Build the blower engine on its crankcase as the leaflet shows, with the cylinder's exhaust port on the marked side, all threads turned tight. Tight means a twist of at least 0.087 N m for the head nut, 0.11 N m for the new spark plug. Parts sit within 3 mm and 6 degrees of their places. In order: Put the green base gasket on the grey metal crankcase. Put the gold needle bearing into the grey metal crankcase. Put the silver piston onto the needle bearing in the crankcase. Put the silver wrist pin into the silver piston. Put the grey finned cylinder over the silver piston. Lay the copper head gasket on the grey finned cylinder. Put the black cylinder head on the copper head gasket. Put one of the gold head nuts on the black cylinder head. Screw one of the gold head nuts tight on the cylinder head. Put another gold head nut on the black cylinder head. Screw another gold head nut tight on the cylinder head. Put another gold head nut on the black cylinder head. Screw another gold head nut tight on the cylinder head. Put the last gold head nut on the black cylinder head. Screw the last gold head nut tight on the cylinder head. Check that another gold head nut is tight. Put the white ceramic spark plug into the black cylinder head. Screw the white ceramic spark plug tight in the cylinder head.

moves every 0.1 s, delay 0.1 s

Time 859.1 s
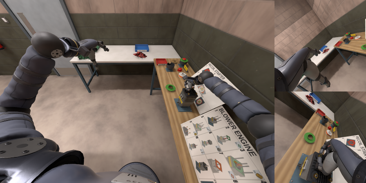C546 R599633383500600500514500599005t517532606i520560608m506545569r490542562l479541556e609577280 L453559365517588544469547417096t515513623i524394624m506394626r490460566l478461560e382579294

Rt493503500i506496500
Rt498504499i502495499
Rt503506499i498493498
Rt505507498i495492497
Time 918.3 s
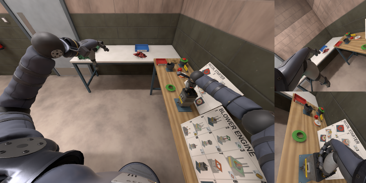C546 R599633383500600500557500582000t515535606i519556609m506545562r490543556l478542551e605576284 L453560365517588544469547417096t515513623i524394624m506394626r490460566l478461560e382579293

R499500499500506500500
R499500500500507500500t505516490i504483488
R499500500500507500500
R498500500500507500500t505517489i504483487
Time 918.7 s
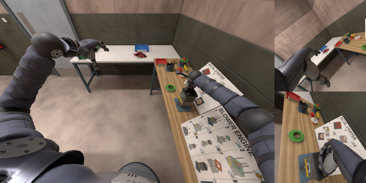C546 R599633383500600500565500576000t516536606i519556608m506545562r490543556l478542551e603576285 L453560365517588544469547417096t515513623i524394624m506394626r490460566l478461560e382579294

R498500500499507500500
R498500500499506500500
R498500500500506500500
R498500500500504500500
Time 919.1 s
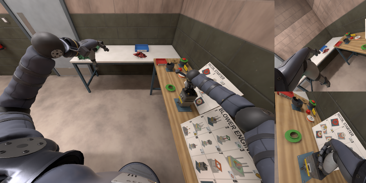C546 R599633382500600500572500569000t516536606i519556608m506545562r490543556l478542551e601576287 L453560365517588544469547417096t515513623i524394624m506394626r490460566l478461560e382579294

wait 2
Rt503510495i502490494
Rt500501500i500499500
Rt500499500i500501500
R498500501t500497500i500503500
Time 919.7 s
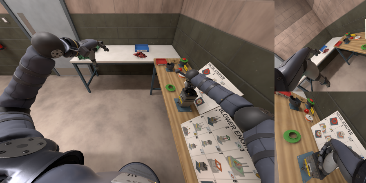C546 R599633382500600500574500567000t516536606i518556608m506545562r490543556l478542551e600576287 L453559365517588544469547417096t515513623i524394624m506394626r490460566l478461560e382579294

Rt501495501i500503499
Rt501496500i500503499
Rt500499500
Ri499503500m500499502r500499502l500499502
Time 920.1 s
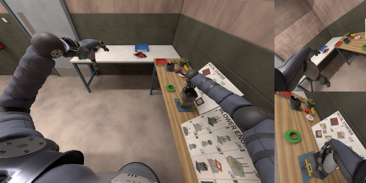C546 R599633382500600500574500567007t517531607i518560608m506545562r490543556l478542551e600576287 L453560365517588544469547417096t515513623i524394624m506394626r490460566l478461560e382579293

Rt500501500m500499507r500498504
Rt501500500m500499508l501498505
Rm500499507r500499506l500499503
Rm500500502
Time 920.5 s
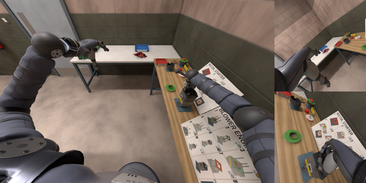C546 R599633382500600500574500567006t517532606i518563608m506544569r490541559l478540555e600576287 L453560365517588544469547417096t515513623i524394624m506394626r490460566l478461560e382579293

Rm500500502r500500504l500500502
R500500500500498500500m500500502r500500502
R500500500500494500500r500500502
R500500500500488500500m500500502r500500502l501500502
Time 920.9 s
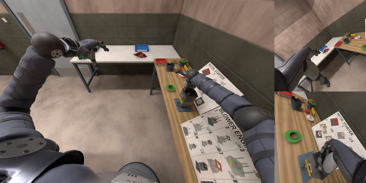C546 R599633382500600500572500569006t517532606i518563608m506543572r490541564l478539557e600576287 L453560365517588544469547417096t515513623i524394624m506394626r490460566l478461560e382579293

R501500500500482500500
R501500500500478501500
R500500500500476501500l500500501e514498490
R500499501501475500500
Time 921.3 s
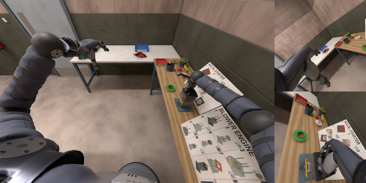C546 R599633383500600499550501587007t517532606i518563608m506543573r490541566l479539559e605577284 L453560365517588544469547417096t515513623i524394624m506394626r490460566l478461560e382579293

R500499501501474500500m500500501
R500500500500475500500
R500500500500477500500
R500500500500481501500
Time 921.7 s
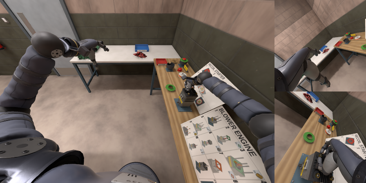C546 R599633383500600500514500599006t517532606i518563608m506543574r490541566l479539559e609576280 L453559365517588544469547417096t515513623i524394624m506394626r490460566l478461560e382579294

R500500500500486501500
R500500500500492500500
hold
R500500500500499500500
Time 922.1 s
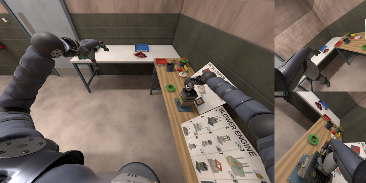C546 R599633383500600500496500600006t517532606i518563608m506543574r490541566l479539559e609577280 L453559365517588544469547417096t515513623i524394624m506394626r490460566l478461560e382579294

hold
hold
Rt500505500i500495500
hold
Ri500495500
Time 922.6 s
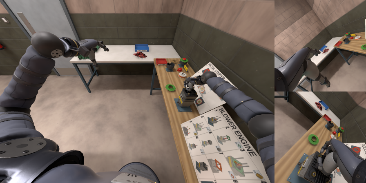C546 R599633383500600500496500600005t517532606i518562608m506543574r490541566l479539559e609577280 L453559365517588544469547417096t515513623i524394624m506394626r490460566l478461560e382579294

Rt501497500i501495500
Ri501495500
Rt501500498i501497498
Rt501509495i502492494m500500498r500500498l500500498
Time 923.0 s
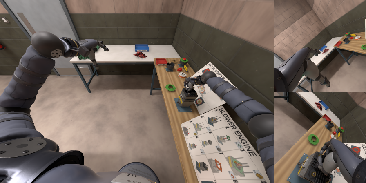C546 R599633383500600500496500600002t518533607i519557609m506543574r490541566l479539559e609577280 L453559365517588544469547417096t515513623i524394624m506394626r490460566l478461560e382579294

Rt501518491i503485489m500500497r500500497
Rt501518491i503483488m500500497l501500497
Rm500500497r500500497
Rt502517491m500500497r500500497l501501498
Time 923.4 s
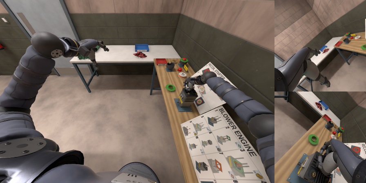C546 R599633383500600500496500600000t518536605i519556608m506543572r490541563l479539557e609577280 L453559365517588544469547417096t515513623i524394624m506394626r490460566l478461560e382579293

Ri504482487m500500497l500500498
Rm500500497r500500497l500500498
hold
R500500499500501500500m500500497r500501497l500501498
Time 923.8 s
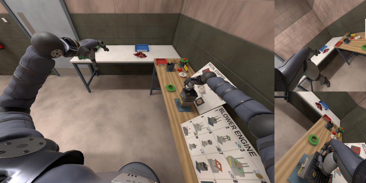C546 R599633383500600500496500600000t517536606i518557609m506543568r490540560l479540554e609577280 L453559365517588544469547417096t515513623i524394624m506394626r490460566l478461560e382579293

R500500499500503500500
R500500499500504500500m500500497r500501498l500501498
R501500499500506500500
R501500499500507500500m500501498r499501498l500501498
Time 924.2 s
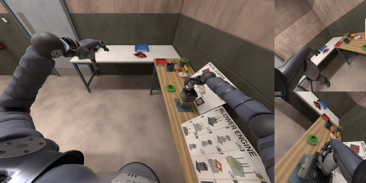C546 R599633383499600500500500600000t517536606i518557609m506543565r490541557l479541552e609577280 L453559365517588544469547417096t515513623i524394624m506394626r490460566l478461560e382579293

R501500499500507499500
R501500499499507499500
R501500499499507500500e500495501
R501500499500507500500
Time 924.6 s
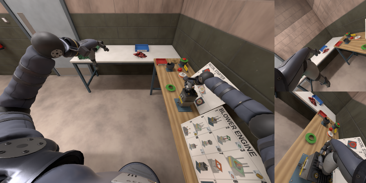C546 R599633383500600500511500599000t516536606i518557609m506544563r490542556l478542551e609577280 L453559365517588544469547417096t515513623i524394624m506394626r490460566l478461560e382579293

R501500499500507500500
R501500499500507500500
R501500499500508500500
R501500499500507500500
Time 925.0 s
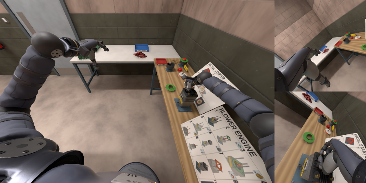C546 R599633383500600500521500598000t516536606i518557609m506544563r490542556l478542551e609576280 L453559365517588544469547417096t515513623i524394624m506394626r490460566l478461560e382579293

R501500499500504500500
R501501499499503500500
R501501499499503500500
hold
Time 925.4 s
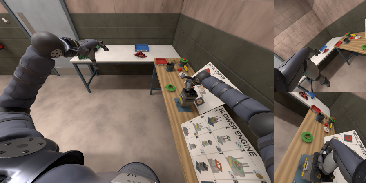C546 R599633383500600500527500596000t516536606i518557609m506544563r490542556l478542551e609576281 L453559365517588544469547417096t515513623i524394624m506394626r490460566l478461560e382579293

R501501499500502500500
R501501499500503500500
R501501498500503500500
R501501499500502500500
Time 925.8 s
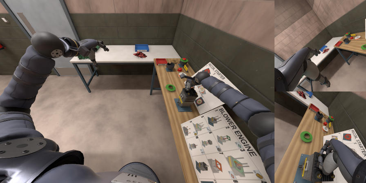C546 R599633383500600500531500595000t516536606i518557609m506544563r490542556l478542551e609576281 L453559365517588544469547417096t515513623i524394624m506394626r490460566l478461560e382579294

R501501499500502500500
R501501498500503500500
R500501499499503500500t505517489m500501499r500501500
R500501499499502500500
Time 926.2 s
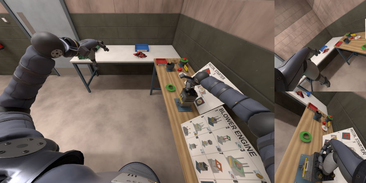C546 R599633383500600501534500594000t516536606i518557609m506544563r490542556l478542551e609576281 L453559365517588544469547417096t515513623i524394624m506394626r490460566l478461560e382579293

R500501498500502500500
R500501498500503500500
hold
R500500499500502500500
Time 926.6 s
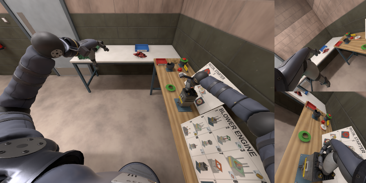C546 R599633383500600500537500593000t516536606i518557609m506545562r490543556l478542551e608576281 L453559365517588544469547417096t515513623i524394624m506394626r490460566l478461560e382579293

R500500499500503500500
R500500499500503500500
hold
R500500499500502501500
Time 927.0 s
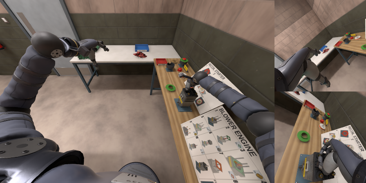C546 R599633383500600500540500592000t516536606i518557609m506545562r490543556l478542551e608576282 L453559365517588544469547417096t515513623i524394624m506394626r490460566l478461560e382579293

R499500499500503501500
R499500499500503500500
R499500499500502500500
hold
